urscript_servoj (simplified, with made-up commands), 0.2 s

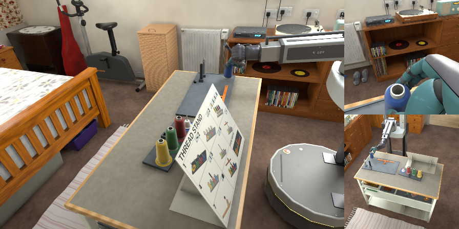R joints -7 85 67 -53 -87 149, 647 -104 115, 54 -36 -76, -56 -83 0, 37, tips 16 21 122, 24 73 122, 6 73 123, -8 29 72, -16 31 62. Torso joints 622. Base. Camera 496 1202 703, 32 -74 -59, -94 -34 -8
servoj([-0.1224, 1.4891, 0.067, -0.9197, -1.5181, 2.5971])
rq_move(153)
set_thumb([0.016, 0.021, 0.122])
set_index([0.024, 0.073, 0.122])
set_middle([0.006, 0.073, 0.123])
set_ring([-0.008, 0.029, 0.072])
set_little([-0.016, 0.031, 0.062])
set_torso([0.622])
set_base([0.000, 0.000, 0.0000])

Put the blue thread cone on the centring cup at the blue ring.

servoj([-0.1222, 1.5234, 0.065, -0.9200, -1.5377, 2.5708])
rq_move(194)
set_thumb([0.017, 0.042, 0.116])
set_index([0.023, 0.065, 0.121])
set_middle([0.006, 0.058, 0.119])
set_ring([-0.008, 0.028, 0.068])
set_little([-0.016, 0.031, 0.058])
